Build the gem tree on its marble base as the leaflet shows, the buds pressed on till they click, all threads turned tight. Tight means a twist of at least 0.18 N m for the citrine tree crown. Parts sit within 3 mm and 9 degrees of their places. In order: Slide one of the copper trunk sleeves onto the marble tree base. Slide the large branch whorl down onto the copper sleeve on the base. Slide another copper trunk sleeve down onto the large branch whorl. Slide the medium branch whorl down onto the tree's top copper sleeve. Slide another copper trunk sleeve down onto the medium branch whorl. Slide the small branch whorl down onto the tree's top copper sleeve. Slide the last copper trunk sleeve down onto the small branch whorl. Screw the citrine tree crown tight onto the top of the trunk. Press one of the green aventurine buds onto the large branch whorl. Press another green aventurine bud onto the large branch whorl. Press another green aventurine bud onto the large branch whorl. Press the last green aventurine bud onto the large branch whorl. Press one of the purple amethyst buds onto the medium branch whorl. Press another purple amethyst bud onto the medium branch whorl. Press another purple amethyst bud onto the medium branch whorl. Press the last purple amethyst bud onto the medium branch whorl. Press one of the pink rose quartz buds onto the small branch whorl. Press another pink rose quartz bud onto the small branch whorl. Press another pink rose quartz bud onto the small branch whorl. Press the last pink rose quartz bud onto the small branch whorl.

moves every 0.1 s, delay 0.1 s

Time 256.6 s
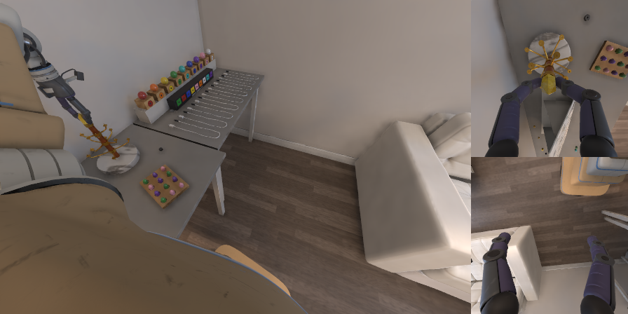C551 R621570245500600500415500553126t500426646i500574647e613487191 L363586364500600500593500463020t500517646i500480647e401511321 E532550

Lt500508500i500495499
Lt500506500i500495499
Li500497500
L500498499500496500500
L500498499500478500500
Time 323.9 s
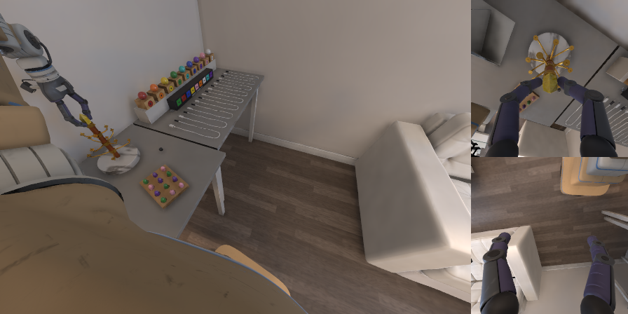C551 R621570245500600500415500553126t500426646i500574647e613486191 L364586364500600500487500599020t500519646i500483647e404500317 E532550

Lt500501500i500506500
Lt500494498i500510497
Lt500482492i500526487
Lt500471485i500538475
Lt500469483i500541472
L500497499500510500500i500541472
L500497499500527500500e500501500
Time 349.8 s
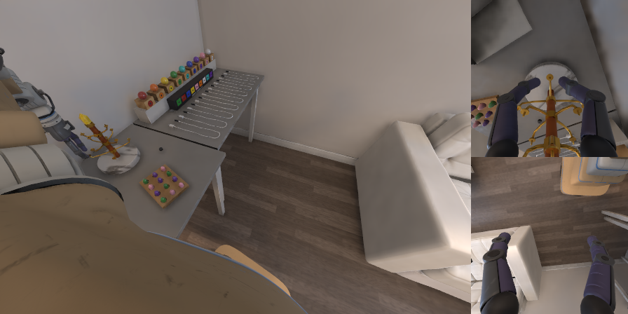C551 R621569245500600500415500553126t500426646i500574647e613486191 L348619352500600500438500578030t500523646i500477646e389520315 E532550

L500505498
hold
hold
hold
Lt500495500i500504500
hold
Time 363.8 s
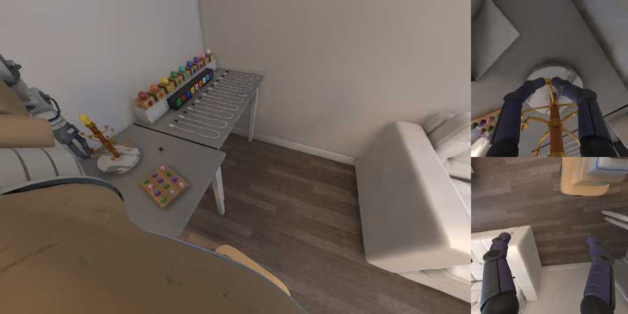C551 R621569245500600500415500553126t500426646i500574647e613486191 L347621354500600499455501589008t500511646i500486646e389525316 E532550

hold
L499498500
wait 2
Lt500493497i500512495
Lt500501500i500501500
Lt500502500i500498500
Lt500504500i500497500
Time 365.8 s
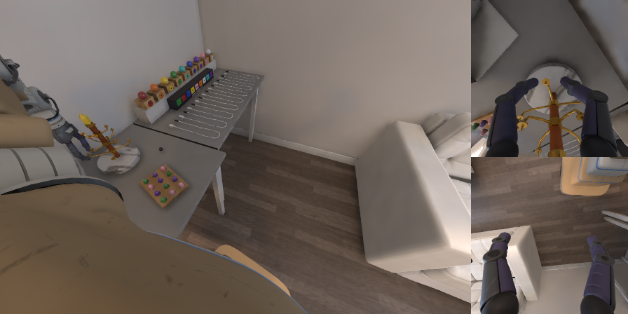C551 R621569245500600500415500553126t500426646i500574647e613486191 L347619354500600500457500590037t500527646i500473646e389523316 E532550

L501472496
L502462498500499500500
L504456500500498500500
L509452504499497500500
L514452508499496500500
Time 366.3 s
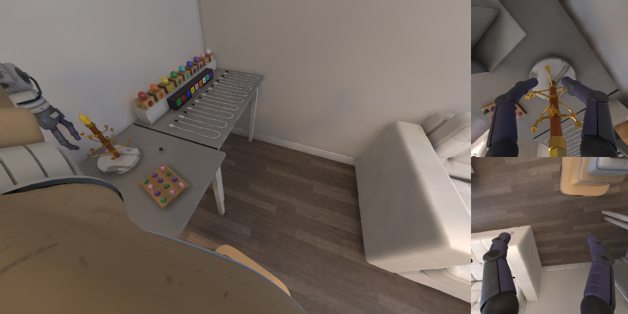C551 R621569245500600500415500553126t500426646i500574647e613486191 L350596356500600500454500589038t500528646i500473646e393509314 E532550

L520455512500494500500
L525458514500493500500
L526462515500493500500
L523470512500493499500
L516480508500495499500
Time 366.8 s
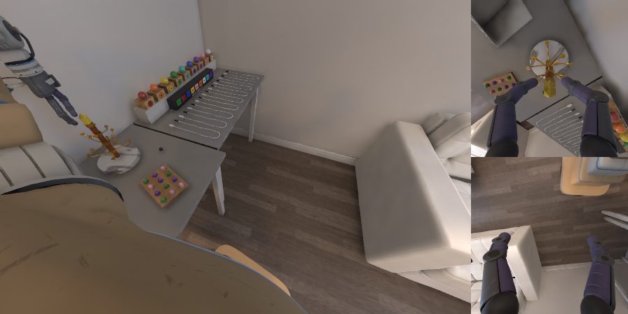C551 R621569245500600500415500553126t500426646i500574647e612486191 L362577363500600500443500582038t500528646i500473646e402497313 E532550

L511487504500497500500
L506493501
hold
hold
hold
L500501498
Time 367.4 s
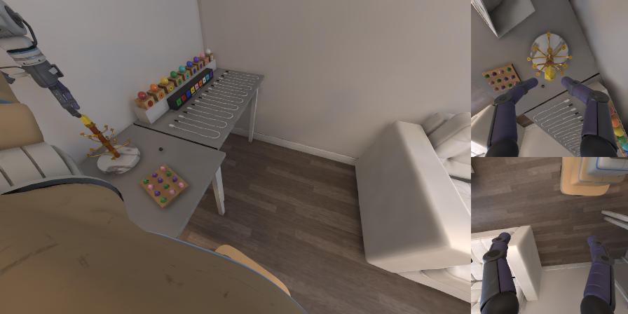C551 R621569245500600500415500553126t500426646i500574647e613486191 L364576364500600500441499581038t500528646i500473646e404495313 E532550

L500504499
L500509499
L500514499500499500500
L500516498
L501515498
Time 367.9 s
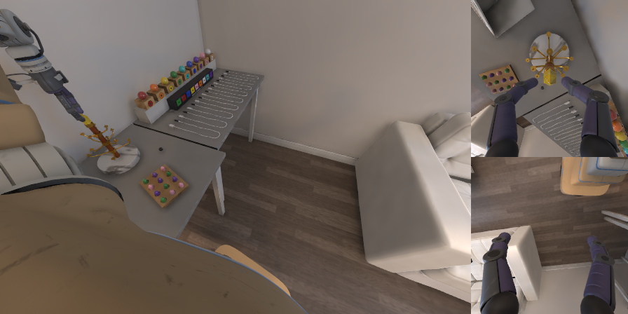C551 R621569245500600500415500553126t500426646i500574647e613486191 L364583364500600500441500581038t500528646i500473646e403497315 E532550

L501511499
L500506499
L500502498
hold
hold
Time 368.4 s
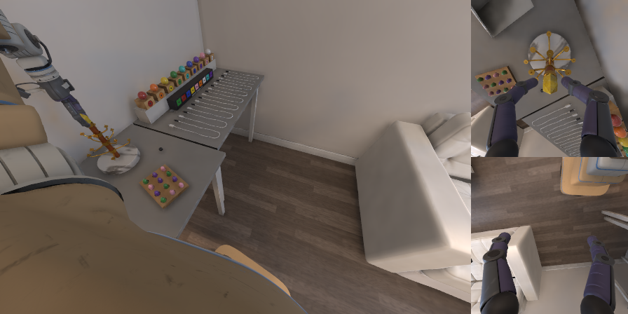C551 R621569245500600500415500553126t500426646i500574647e613486191 L364586364500600500441500581038t500528646i500473646e403499316 E532550

Lt500496500i500505500
hold
Lt500496500
Lt500496500i500505500
Lt500496500i500505500
Lt500496500
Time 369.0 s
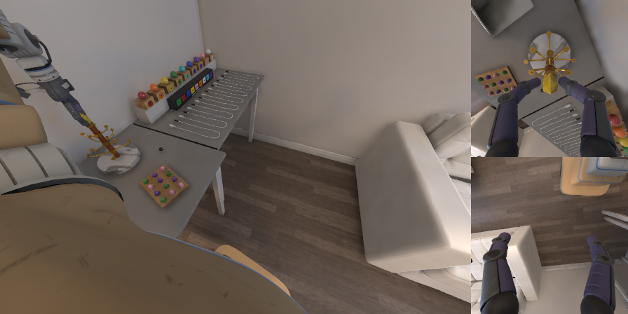C551 R621569245500600500415500553126t500426646i500574647e613486191 L364586364500600500441500581025t500521646i500480646e403499316 E532550

Lt500496500i500505500
Lt500496500i500505500
Lt500501500i500505500
Lt500495498i500508497
Lt500483493i500524488
Lt500472486i500537477
L500498499500504500500t500469483i500540473
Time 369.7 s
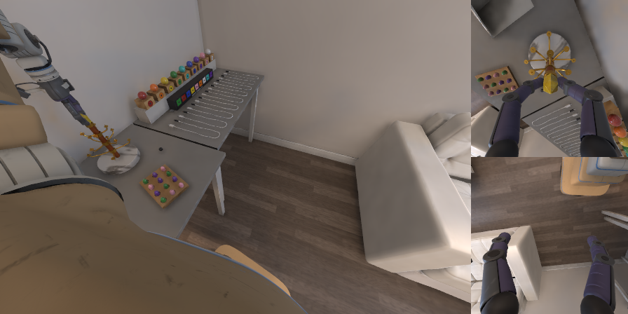C551 R621569245500600500415500553126t500426646i500574647e613486191 L364586364500600500441500581016t500518645i500485646e403499316 E532550

L500498499500519500500t500470484i500541473
L501497498500536500500
L501497498500544500500
L501497499500546500500
L501497498500546500500
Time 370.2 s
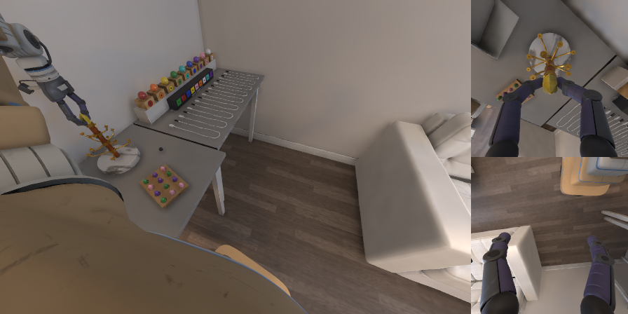C551 R621569245500600500415500553126t500426646i500574647e613486191 L364586364500600500490500600015t500517645i500485646e404501318 E532550

L501497498501543499500
L501497498500527499500
L502497498500510500500
hold
hold
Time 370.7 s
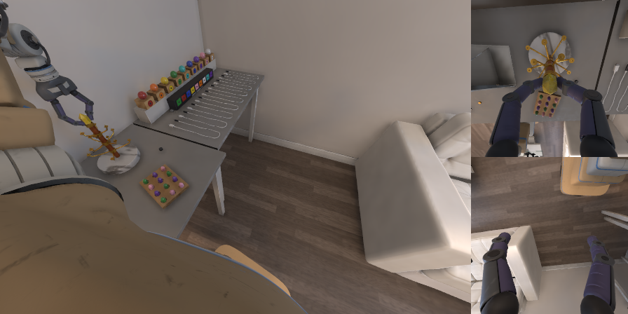C551 R621569245500600500415500553126t500426646i500574647e613486191 L364586364500600500539500592015t500517645i500485646e405502319 E532550

L501497498500514500500
L501497498500527500500
L501497498500533500500
L501497498501531500500
L501497498501519500500
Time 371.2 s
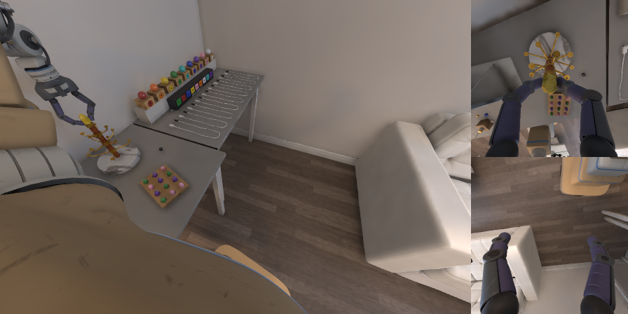C551 R621569245500600500415500553126t500426646i500574647e613486191 L364586364500600500570501571015t500517645i500485646e405504320 E532550

L501497498500508499500
hold
L501497499500501500500
hold
hold
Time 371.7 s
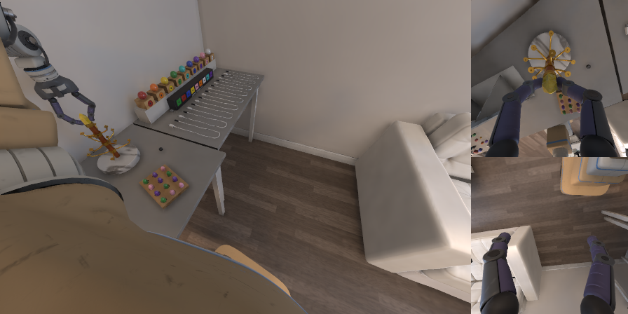C551 R621569245500600500415500553126t500426646i500574647e613486191 L364586364500600500577500563015t500517645i500485646e404504320 E532550

L501497498501480500500
L501497498500459500500
L501497499500452500500
L501497499500449500500
L501497498500448500500
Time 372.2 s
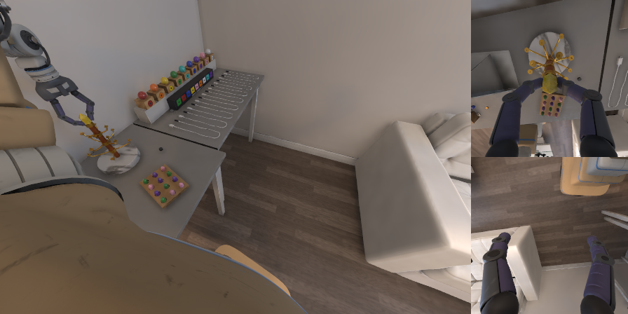C551 R621569245500600500415500553126t500426646i500574647e613486191 L364586364500600500531500595015t500517645i500485646e404502318 E532550

L501497498500448500500
L501497498500447501500
L500497498500447501500
L500497498500448500500
L500497498500448500500
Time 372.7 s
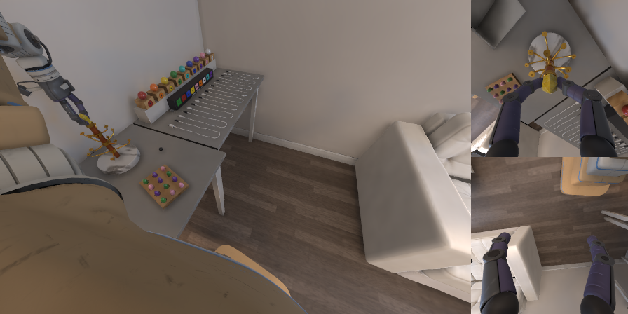C551 R621569245500600500415500553126t500426646i500574647e613486191 L364586364500600500440500580015t500517645i500485646e403499316 E532550

L500497498500448500500
L500497498500449500500
L501497498500448500500
L501497497500449500500
L501497497500449500500
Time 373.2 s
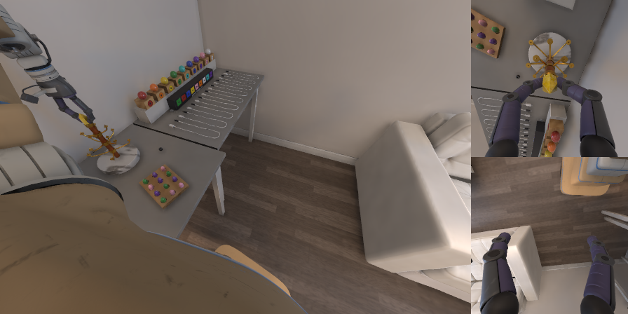C551 R621569245500600500415500553126t500426646i500574647e613486190 L364586364500600500401500486015t500517645i500485646e401499314 E532550

L501497497500450500500
L501497497500449500500
L501497497499450500500
L501497497499449500500e501503503
L501497497500452500500
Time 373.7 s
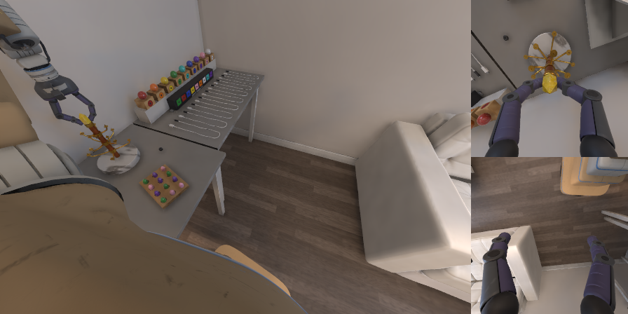C551 R621569245500600500415500553126t500426646i500574647e613486190 L364586364500600500454500411015t500517645i500485646e399500313 E532550

L501497497500471500500
L502497497500489500500
hold
hold
Lt500478490i500533482
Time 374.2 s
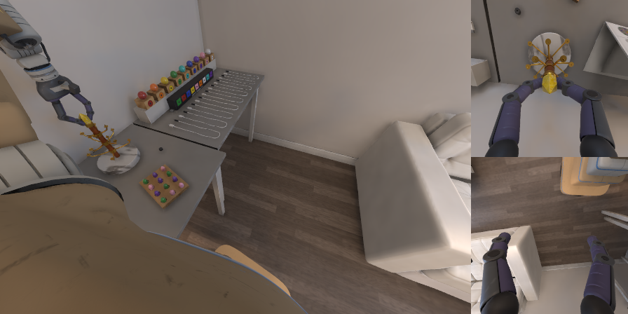C551 R621569245500600500415500553126t500426646i500574647e613487190 L364586364500600500479500402017t500517645i500484646e399500313 E532550

Lt500492497i500513495
Lt500501500i500499500
Lt500503500i500497500
Lt500505500i500496500
Lt500511500i500490499
Lt500508501i500489500
Li500493500
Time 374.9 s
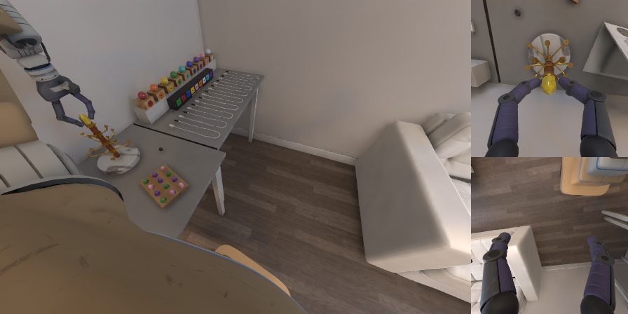C551 R621569245500600500415500553126t500426646i500574647e613486191 L364586364500600500478500402038t500527646i500473646e399501314 E532550

Li500498500
Li500501500
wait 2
L500495499t500496500i500505500
L500491499t500496499i500505499
L500485498t500486496i500519494
L502480498500499500500t500496499i500505499
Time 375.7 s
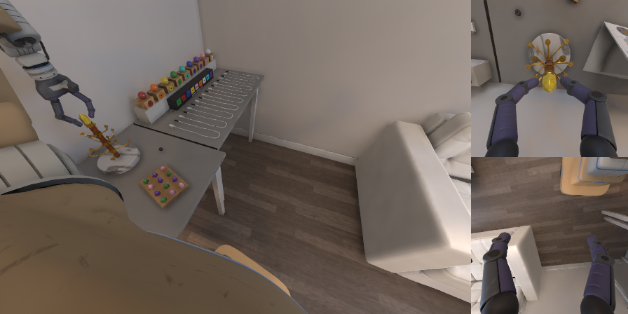C551 R621569245500600500415500553126t500426646i500574647e613486191 L364583364500600500478500402025t500522645i500479645e399499313 E532550

L506479498500495500500t500489497i500516495
L512481498500491500500t500506502i500492503
L517492501500486500500i500492503e509491500
L519504506500482500500e509496504
L515514509500483500500t500503501e505505508
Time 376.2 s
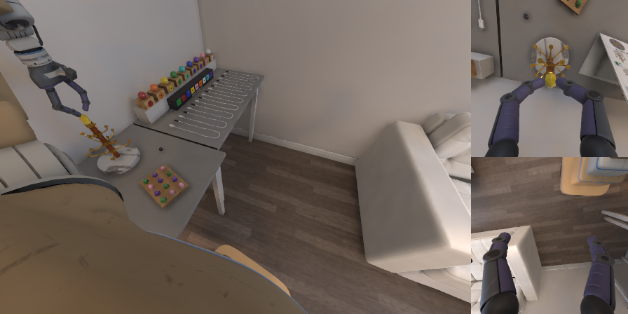C551 R621569245500600500415500553126t500426646i500574647e612486191 L370578366500600500498500400027t500523645i500479646e403495313 E532550

L509519510500487500500e502511510
L502516507500492500500e500512509
L499510503501497499500e498509506
L499504501
hold
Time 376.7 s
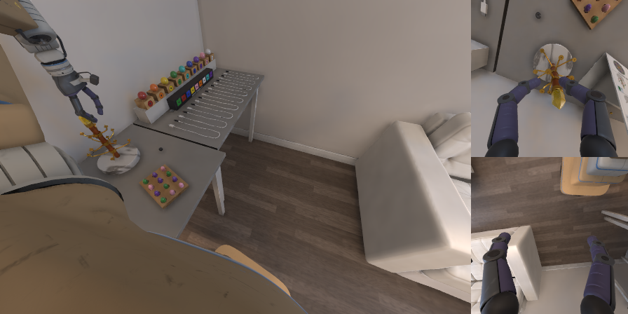C551 R621569245500600500415500553126t500426646i500574647e613486191 L372585369500600500512500401029t500524646i500477647e403499316 E532550

hold
hold
L500505498
L500513498
L500519498
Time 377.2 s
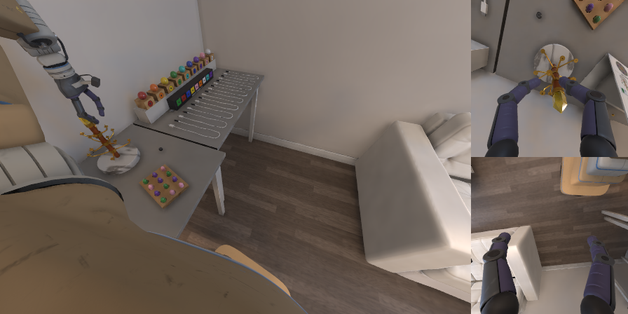C551 R621569245500600500415500553126t500426646i500574647e612486191 L372588369501600500511500401029t500524646i500477647e402501317 E532550

L501521499
L500517498
L500510499
L501505498
hold
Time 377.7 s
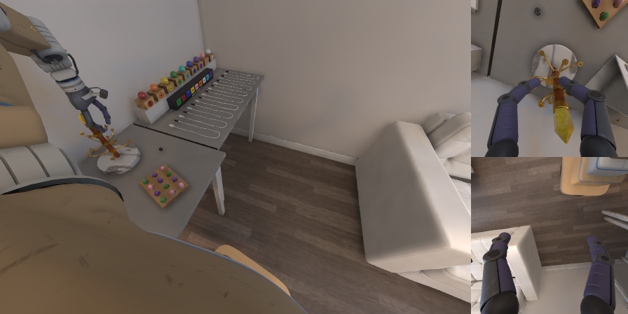C551 R621569245500600500415500553126t500426646i500574647e613486191 L372597369501600500511500401029t500524646i500477647e401505318 E532550

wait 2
Lt500495500i500505500
hold
Lt500495500i500505500
Lt500495500i500505500
Lt500495500i500505500
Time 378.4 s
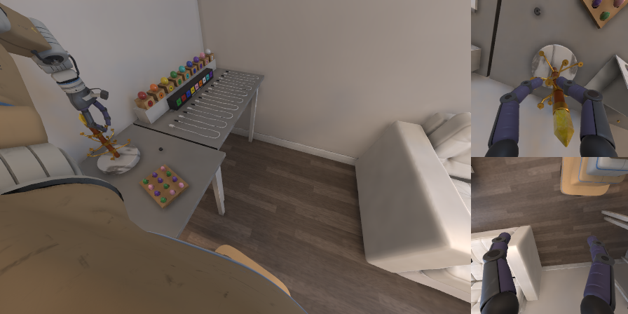C551 R621569245500600500415500553126t500426646i500574647e613486191 L372597369501600500511500401019t500518646i500482647e401505318 E532550

Lt500495500i500505500
Lt500495500i500505500
Lt500499500i500501500
Lt500497499i500506498
Lt500494497i500511495
Lt500492496i500514494
hold
Lt500491497
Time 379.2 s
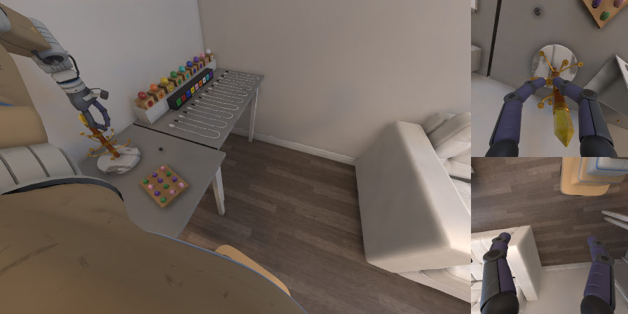C551 R621569245500600500415500553126t500426646i500574647e613486191 L372597369501600500511500401009t500513646i500487646e401505318 E532550

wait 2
L500497499500498500500i500513495
L499498500500496500500
L499498500500495500500
L499498500500495500500
L500498499500497500500
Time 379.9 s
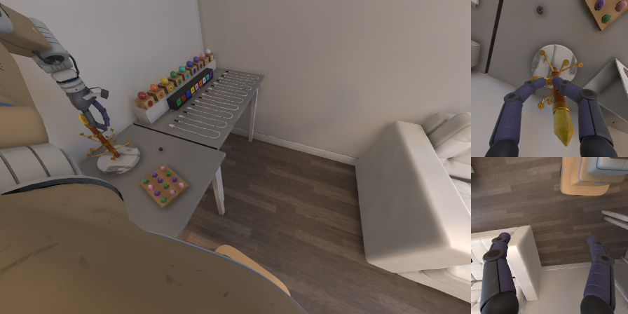C551 R621569245500600500415500553126t500426646i500574647e613486191 L372597370501600500518500402009t500512646i500487646e401506319 E532550

hold
hold
Lt500494497i500510496
Lt500498499i500504499
Lt500501500i500499500
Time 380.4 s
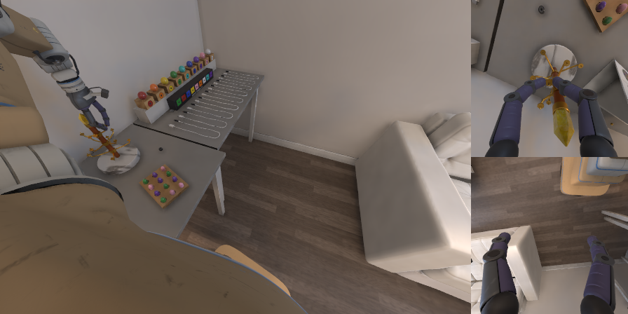C551 R621569245500600500415500553126t500426646i500574647e613486191 L372597370501600500519500402010t500513646i500487647e401506319 E532550

Lt500503500i500497500
Lt500505500i500495500
Lt500510500i500490500
Lt500508500i500493500
hold
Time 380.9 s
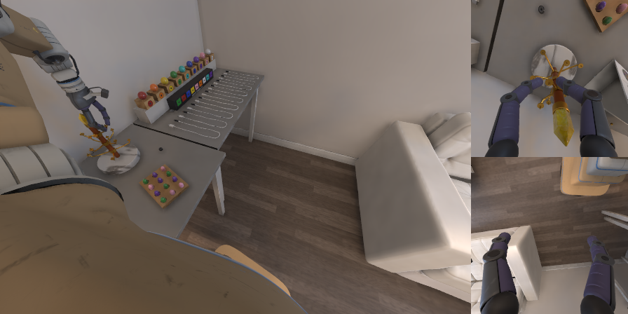C551 R621569245500600500415500553126t500426646i500574647e613486191 L372597370501600500519500402028t500522646i500478647e401506319 E532550

Lt500501500
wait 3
L500494499t500504500i500495500
L501490498
L502482495500502501500t500504500i500496500
L502474491500504501500
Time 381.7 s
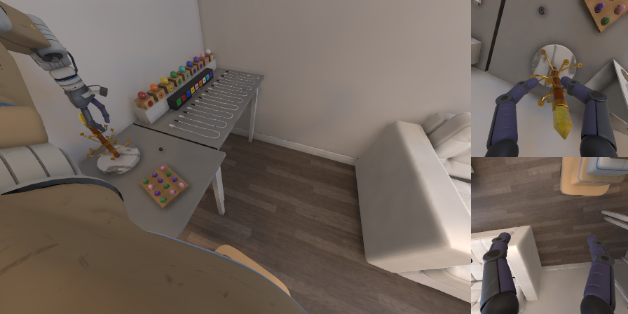C551 R621569245500600500415500553126t500426646i500574647e613486191 L372592369500600500517500401038t500528646i500473647e402503317 E532550

L498467487500509500500
L494463486500513500500
L488468488500516500500
L484475492500517500500
L484484496499513500500
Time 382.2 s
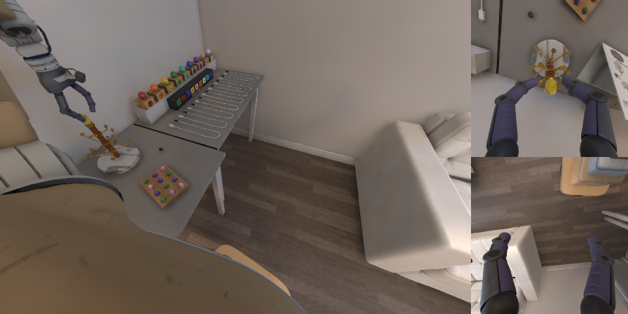C551 R621569245500600500415500553126t500426646i500574647e612486191 L366576364500600500491500400039t500528646i500472647e403494312 E532550

L488492498499508500500
L493497499500504500500
L498498499
L500498498
hold
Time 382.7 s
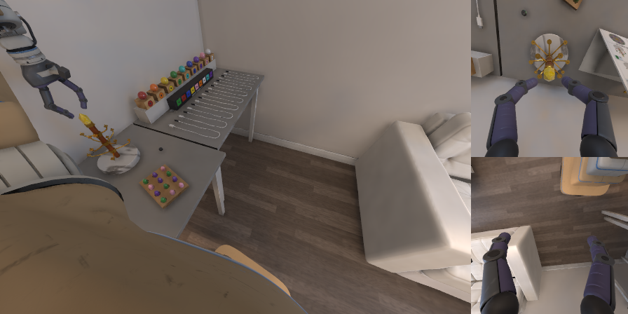C551 R621569245500600500415500553126t500426646i500574647e613486191 L364575364500600500486500401039t500528646i500472647e402495312 E532550

hold
L501501499
L500505499
L500510499
L501514498
L501515498
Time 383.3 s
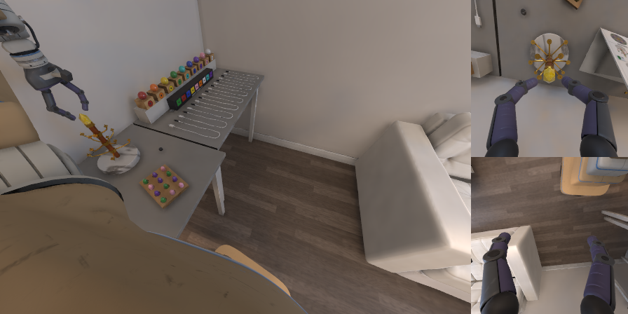C551 R621569245500600500415500553126t500426646i500574647e613486191 L364580364500600500486500401039t500528646i500472647e401497313 E532550

L500514498
L500511498
L500506499
L500502499
hold
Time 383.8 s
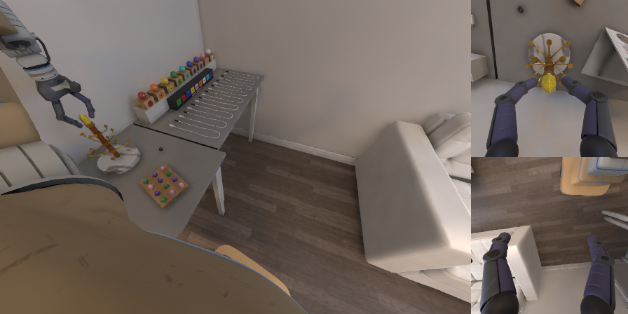C551 R621569245500600500415500553126t500426646i500574647e613486191 L364586364500600500486500401039t500528646i500472647e400500314 E532550

hold
hold
Lt500495500i500505500
hold
Lt500495500i500505500
Lt500495500i500506500
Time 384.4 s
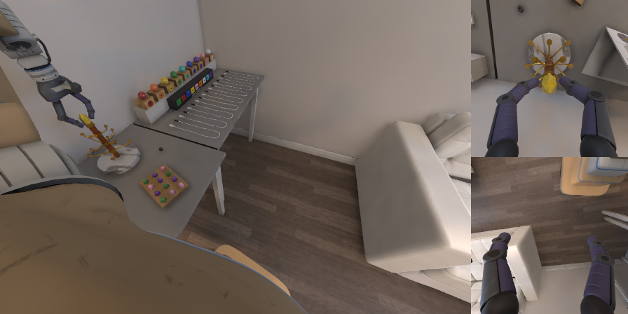C551 R621569245500600500415500553126t500426646i500574647e613486191 L364586364500600500486500401030t500523646i500477647e400500314 E532550

Lt500495500i500505500
Lt500495500i500506500
Lt500495500i500506500
Lt500495500i500501500
Lt500494497i500510496
Lt500482492i500527487
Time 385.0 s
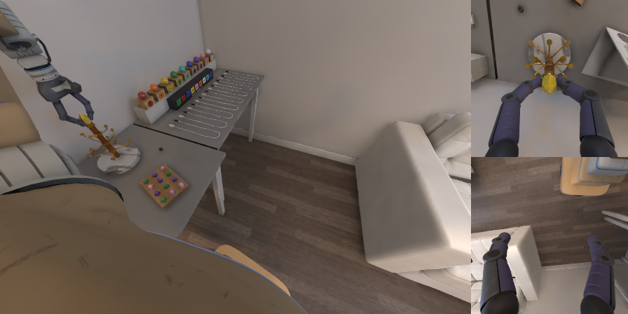C551 R621569245500600500415500553126t500426646i500574647e613486191 L364586364500600500486500401018t500517646i500482647e400499314 E532550

Lt500473485i500541475
Lt500470483i500543472
L501497498500512500500i500543472
L501497498500533500500
L500497499500547500500
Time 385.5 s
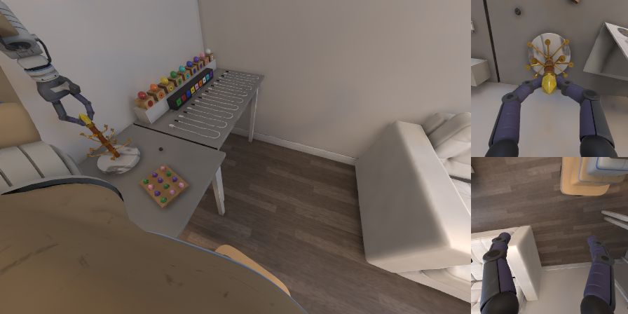C551 R621569245500600500415500553126t500426646i500574647e613486191 L364586364500600500464500407015t500516645i500484646e401499314 E532550

L501497499500552500500
L501497498501552500500
L501498498501551500500
L501498499500551500500
L501497499500552500500
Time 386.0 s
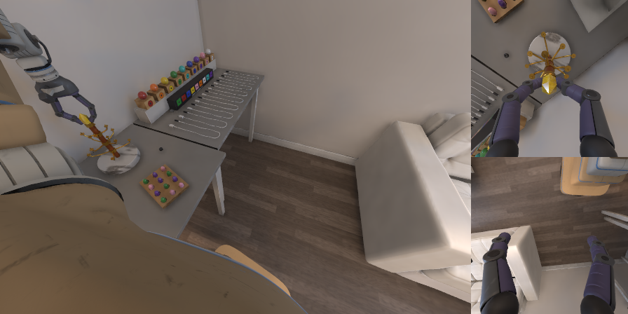C551 R621569245500600500415500553126t500426646i500574647e613486191 L364586364500600500403500477015t500516645i500484646e403499316 E532550

L501497499500552500500
L501498498500552500500
L501498498500551500500e502510508
L501498498500552500500
L502498498500552500500
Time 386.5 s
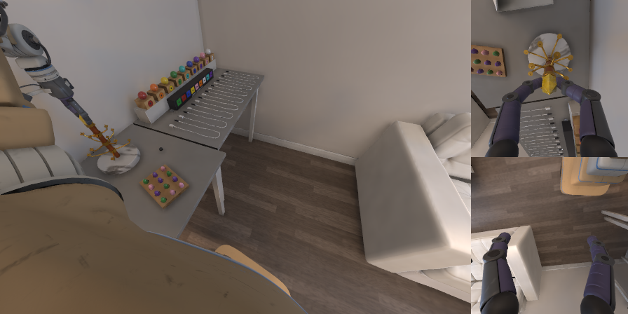C551 R621569245500600500415500553126t500426646i500574647e613486191 L364586364499600500427500568015t500516645i500484646e404503319 E532550

L502498498500551500500
L502498498500552500500
L502498498500552499500
L502498498500552499500
L501498498500552500500
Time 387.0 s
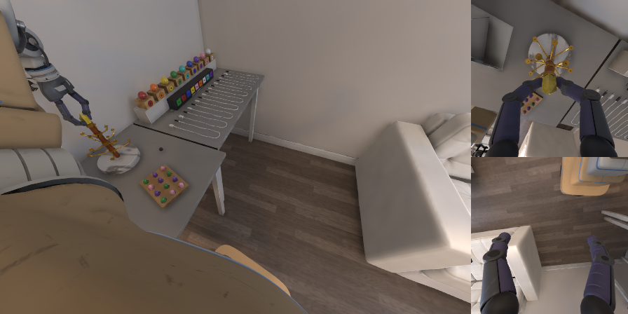C551 R621569245500600500415500553126t500426646i500574647e613487191 L364586364499600500514500599015t500516645i500484646e403508321 E532550

L502498497500542500500
L502498497500521499500
hold
hold
L501498497500514500500e500500500
